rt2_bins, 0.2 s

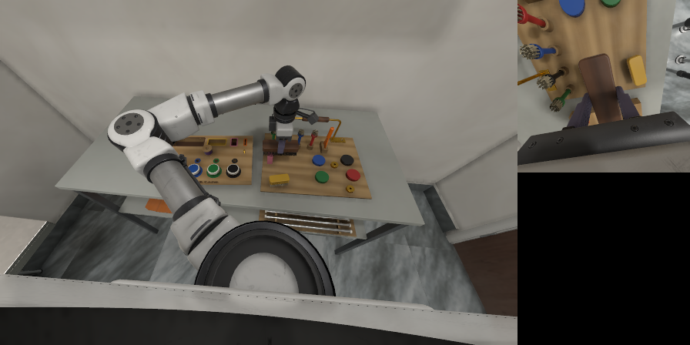R 677 -43 137, 0 0 -100, -100 -4 0, 43. Base. Head 4 56. Camera 241 5 597, 56 4 -83, 7 -100 0

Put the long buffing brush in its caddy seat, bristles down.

0 136 164 127 128 128 128 167 128 128 128 128 128
